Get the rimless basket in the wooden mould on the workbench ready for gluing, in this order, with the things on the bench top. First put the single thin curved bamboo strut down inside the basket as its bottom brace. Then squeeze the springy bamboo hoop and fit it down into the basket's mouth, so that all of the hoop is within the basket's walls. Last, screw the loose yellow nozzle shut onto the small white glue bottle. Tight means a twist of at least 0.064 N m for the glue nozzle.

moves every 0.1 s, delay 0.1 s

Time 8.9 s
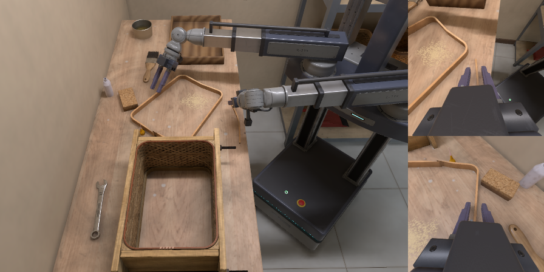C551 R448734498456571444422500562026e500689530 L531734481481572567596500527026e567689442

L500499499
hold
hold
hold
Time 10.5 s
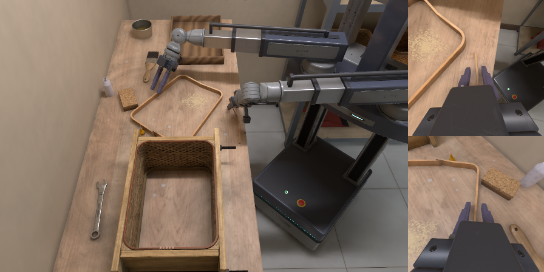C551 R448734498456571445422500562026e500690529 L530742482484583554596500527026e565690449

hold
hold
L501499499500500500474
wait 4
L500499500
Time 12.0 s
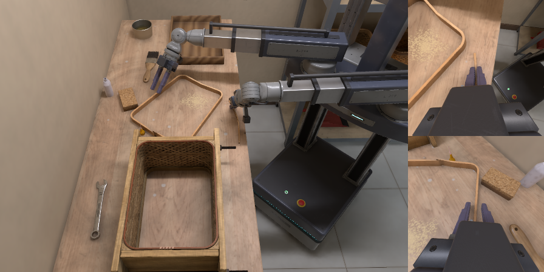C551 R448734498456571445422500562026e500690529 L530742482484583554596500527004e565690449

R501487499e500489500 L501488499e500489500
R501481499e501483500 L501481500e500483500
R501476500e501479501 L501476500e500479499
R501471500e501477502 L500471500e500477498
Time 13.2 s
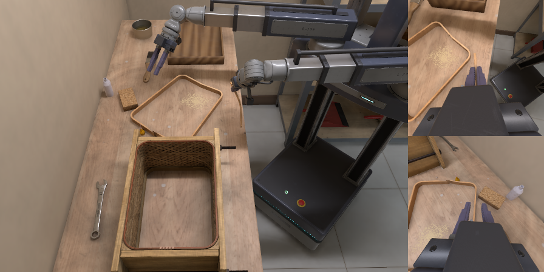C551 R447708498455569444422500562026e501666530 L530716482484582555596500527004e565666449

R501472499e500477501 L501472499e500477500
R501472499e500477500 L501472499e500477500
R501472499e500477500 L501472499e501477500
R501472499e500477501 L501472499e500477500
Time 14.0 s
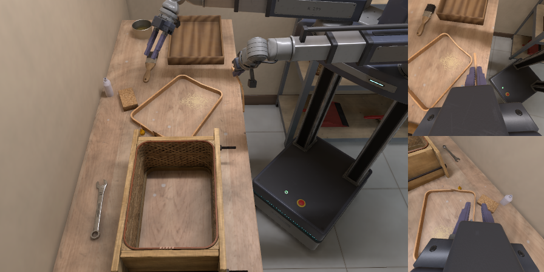C551 R448689498456570444422500562026e501646530 L531696482485583554596500527004e565646449

hold
hold
hold
hold
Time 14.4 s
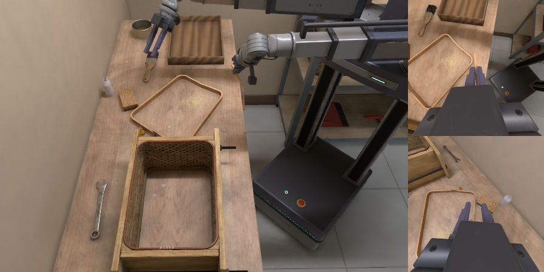C551 R448687498456571445422500562026e500643529 L530695482485583554596500527004e565643449

L495499490500497500500
L488499479500493500500
L480499466500489500500
L474499457500487500500
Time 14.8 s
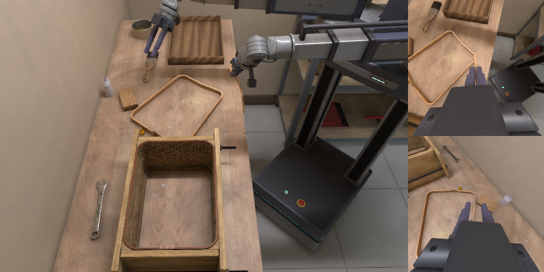C551 R448687498456571445422500562026e500643529 L527695476482583553594500533004e564643447

L470499452500486500500
L470499452500485500500
L471499452499485501500
L471499452499485501500
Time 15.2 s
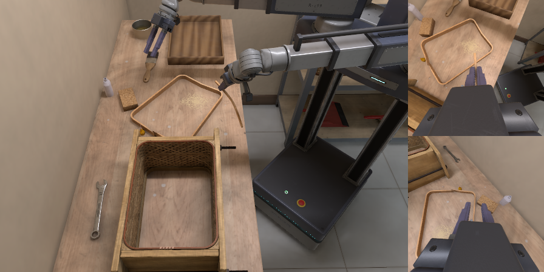C551 R448687498456571445422500562026e500643529 L515695457472583548586499552004e558643433

L471499451500485500500
L471499452500485500500
L471499452500485500500
L470499451499485500500
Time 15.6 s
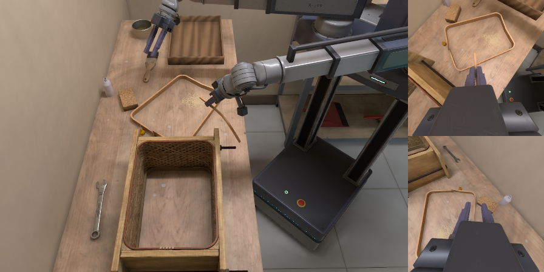C551 R448687498456571445422500562026e500643529 L502695438462583541573500569004e551643420

L471499452499485500500
L471499451499485500500
L472499452500485500500
L472498452500485500500
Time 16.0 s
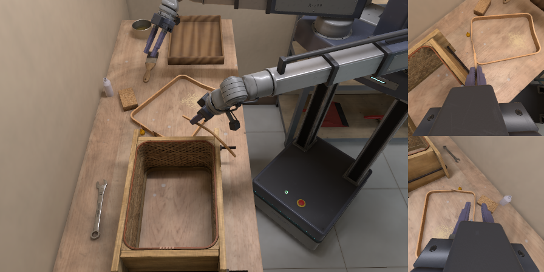C551 R448687498456571445422500562026e500643529 L490695418454583531557500582004e543643408

L471498451500485501500
L472499452499486501500
L472499451499485500500
L472499451500485500500
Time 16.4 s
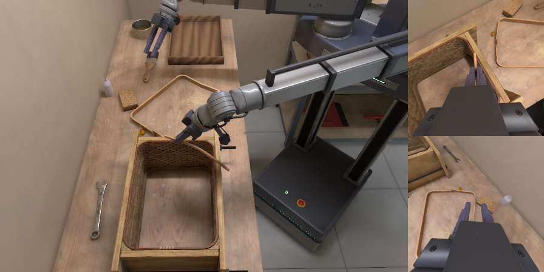C551 R448687498456571445422500562026e500643529 L478695398449583521539500592004e534643396

L472499452500485500500
L472499452500485500500
L475498456499486500500
L479498462499489501500
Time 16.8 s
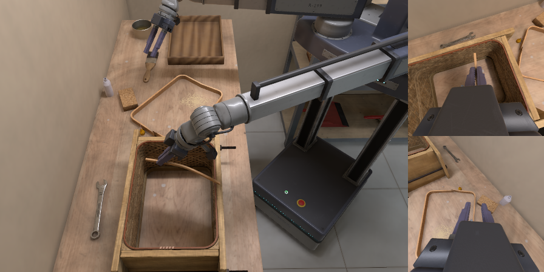C551 R447687498456571445422500562026e500643529 L466695378446583510518500598004e524643384

L486498473500492501500
L492498483500495500500
L497499492500497500500
hold
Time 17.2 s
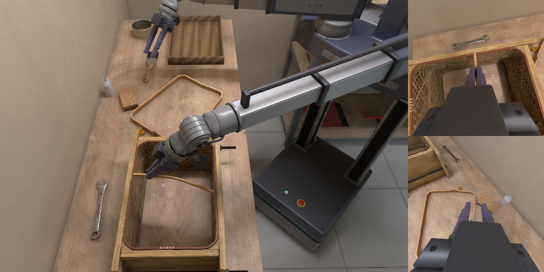C551 R447687498456571445422500562026e500643529 L460695368445583504508500600004e518643377

hold
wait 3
R501502500e499503500 L501502500e500503500
R501507500e499509500 L501507500e500509500
R501514500e499515500 L501514499e500515500
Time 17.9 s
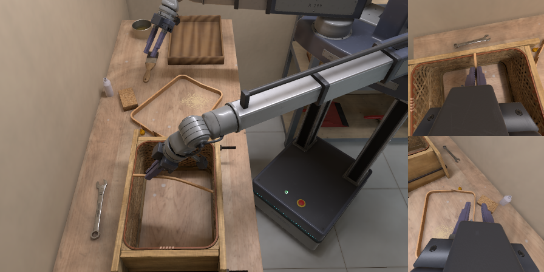C551 R447688498456571445422500562026e500643529 L460695368445583504507500600004e517643376

R501520499e499520500 L501520499e499520500
R501525499e498523499 L501526499e497523500
R501528499e498524498 L501529500e496524500
R501527500e498523499 L501527500e497523500
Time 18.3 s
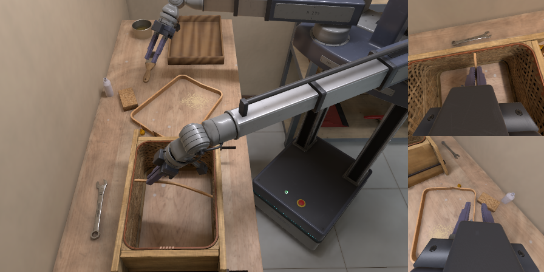C551 R447696498456571445422500562026e500651529 L460703368445583504507500600004e517651376

R501526500e499523499 L501527500e498523500
R502525500e500523500 L502526500e500523500
R502525500e499523500 L502526500e499523500
R501524500e499523500 L501525499e500523500
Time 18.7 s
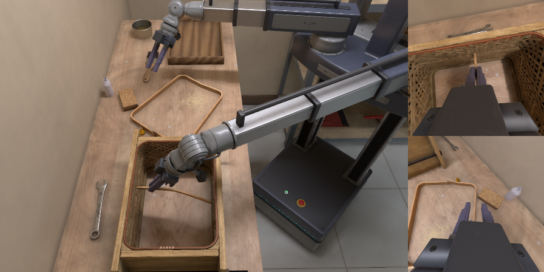C551 R447706498457572446422500562026e500661529 L460714368446584504507500600004e516661376

R501525500e499523500 L501526499e499523499
R501525499e499523500 L501526499e499523500
R501525499e499523499 L501526500e499523500
R501525500e499523500 L501526500e500523500
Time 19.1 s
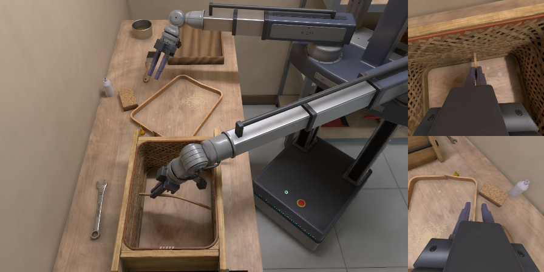C551 R447716498457572446422500562026e500671529 L460724368446584504507500600004e516671376

R501525500e499523500 L501526500e500523500
R501522500e500523501 L501523500e502523500
R501517499e502521502 L501518499e504521500
R501509500e501514502 L502510499e503514500
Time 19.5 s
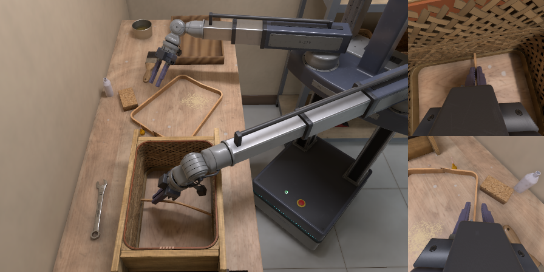C551 R447726498456572445422500562026e500681529 L460734368446584504507500600004e516681377

hold
hold
hold
hold
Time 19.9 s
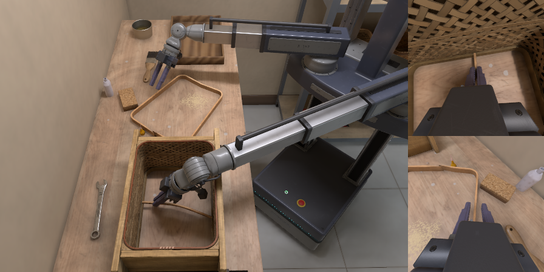C551 R447729498456570445422500562026e500684530 L460736368444583504507500600004e517684376

L499499496500493500500
L499499491500486500500
L499498491500485500500
L500498493500489501500
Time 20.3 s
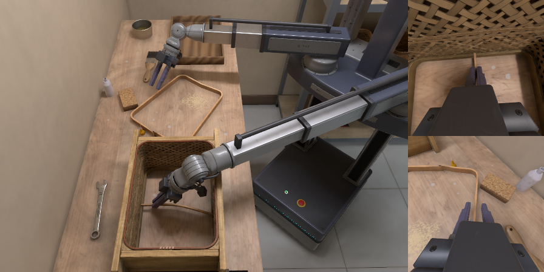C551 R447729498456571445422500562026e500684530 L459736366445583497495500600004e517684378

L500498496500494500500
hold
hold
hold
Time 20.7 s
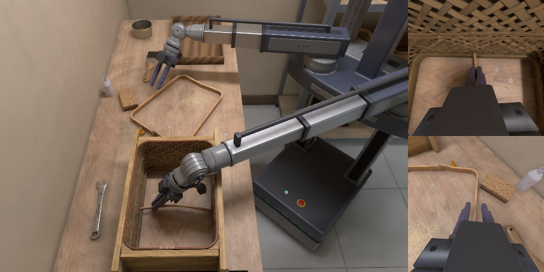C551 R447729498456571445422500562026e500684530 L459736364445583493487500599004e516684379

L501498500500500500526
hold
hold
hold
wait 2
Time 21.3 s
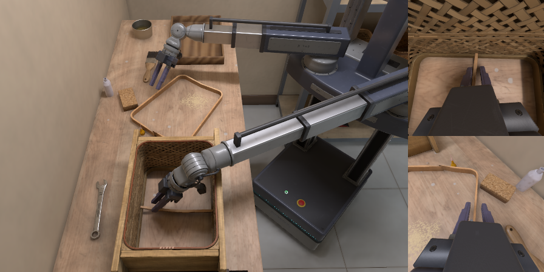C551 R447729498456571445422500562026e500684530 L459736364445583493487500599023e516684379

L501499500
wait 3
R501497499 L501497500
R501493499e500494500 L501492500e501494500
R501486500e500487500 L501485500e501487500
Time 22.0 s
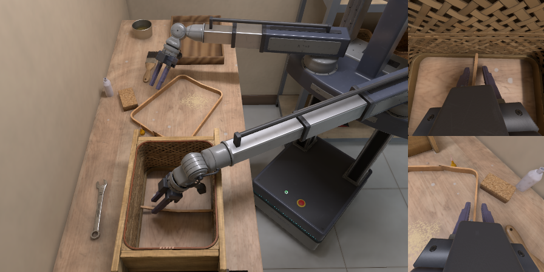C551 R447729498456571445422500562026e500684529 L459736365445583493487500599030e516684380

R502478500e500481501 L501478499e501481500
R502472500e501477501 L501473499e502477500
R501468500e502476503 L501468499e505476501
R501469500e501477502 L501469500e505477501
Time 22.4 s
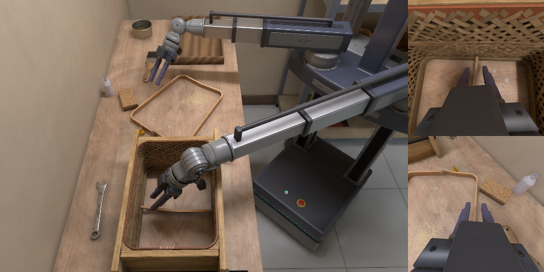C551 R448721498456570444422500562026e500677530 L459729365445583493487500599030e516677379

R501470499e501477501 L502470500e503477501
R501472499e500477500 L502472500e501477500
R501472499e500477500 L501471500e501477500
R501472500e500477501 L501471499e501477500
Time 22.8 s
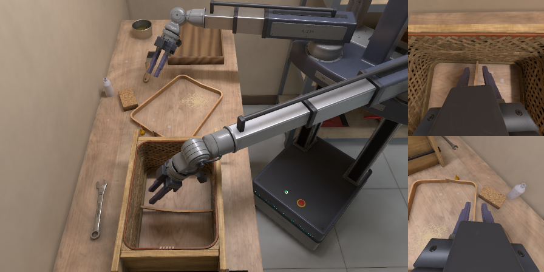C551 R447710498455569444422500562026e501667530 L459718365443582492487500599030e517667380

R501472500e500477501 L501471500e501477500
R501472500e500477500 L501472500e500477500
R501472499e500477500 L501471500e501477500
R501472499e500477500 L501471499e501477500
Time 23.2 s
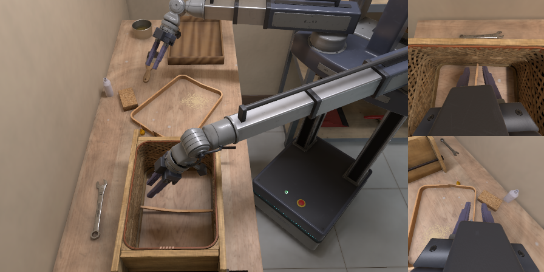C551 R447701498455569444422500562026e501657530 L459708365443582492487500599030e517657380

R501475499e499477499 L501474499e499477500
R502481500e498479498 L501480500e497479499
R502488500e499488499 L501488500e498488500
Le500497500
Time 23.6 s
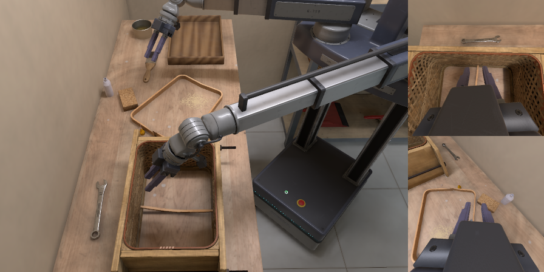C551 R447692498456570444422500562026e500647530 L459699365444583493487500599030e516647380

R501499499
hold
hold
L502498501500500501496
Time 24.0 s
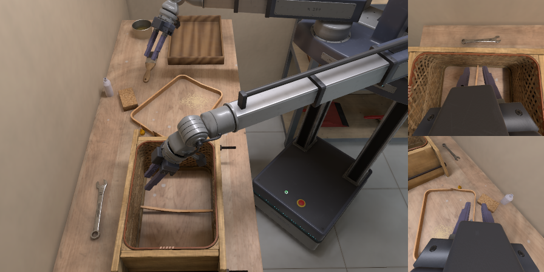C551 R447691498456571445422500562026e500646529 L459698365445583493487500599030e516646380

L505498509499498501500
L509498520499495501500
L515497533499490502500
L519496542499487503500
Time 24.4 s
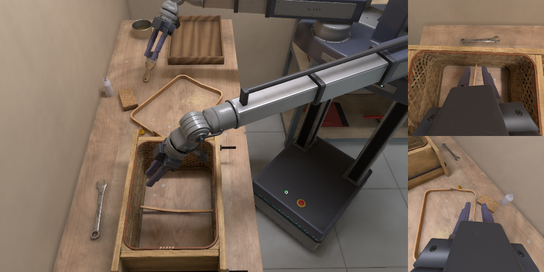C551 R447691498456571445422500562026e500646529 L460698368445583490484501599026e518646384

L521495547498487503500
L521495547498487503500
R501499500 L521495546498486503500
L521495547498486503500
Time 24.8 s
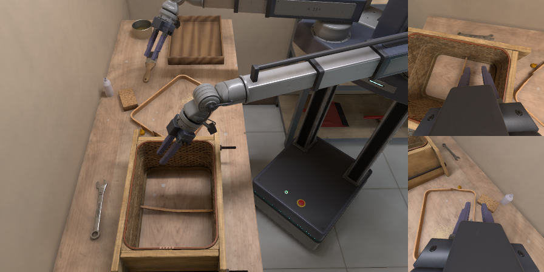C551 R448691498456571445422500562026e500646529 L468697387445580478466502594026e527646407

L521495546498486502500
L521496547499486502500
L521495547499486503500
L521495547499487503500
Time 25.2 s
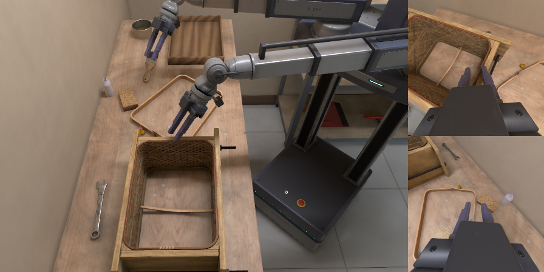C551 R447691498456571445422500562026e500646529 L476695406447578465448503586026e534646432

L521495547498487503500
L521495547498486502500
L521495547499486502500
L522495548499486503500
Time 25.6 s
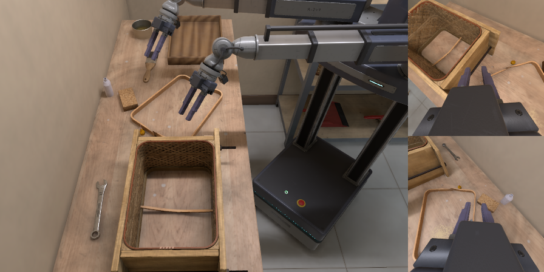C551 R448691498456571445422500562026e500646529 L485693426452575454433503574026e540646455

R501498499 L522495546499486503500
L522495546499486502500
L519495543499488502500
L517495537499490502500
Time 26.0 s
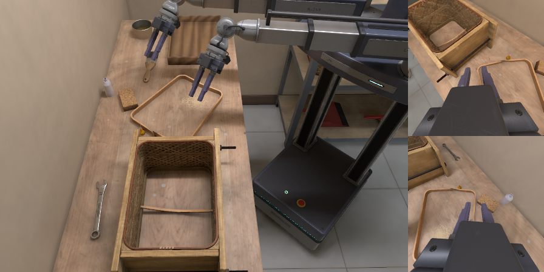C551 R448691498456570445422500562026e500646529 L493692446459572444419501559026e544646477

L512496525499492501500
L508498515500495500500
L504499507
hold
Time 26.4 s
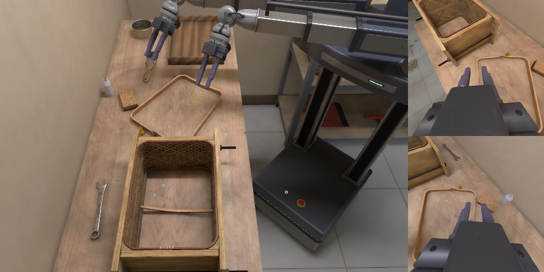C551 R448691498456570445422500562026e500646529 L498691457465570438413500550026e545646490

L501499499500500500500
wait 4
L500499499
hold
hold
hold
R501500499 L501500499
R501504499e499505501 L501504499e499505500
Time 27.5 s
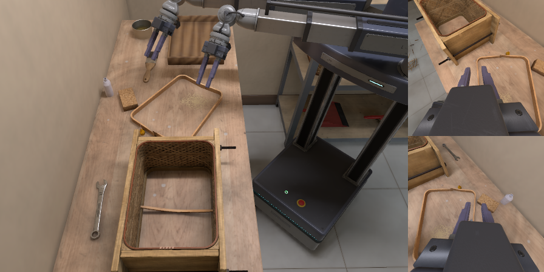C551 R448691498456570445422500562026e500646529 L499691458465570438413500549026e545646490

R501510499e499512501 L501511499e499512500
R500517499e499518501 L500518499e499518500
R500523500e498522500 L500523499e498522499
R501528500e497524499 L501528499e498524498
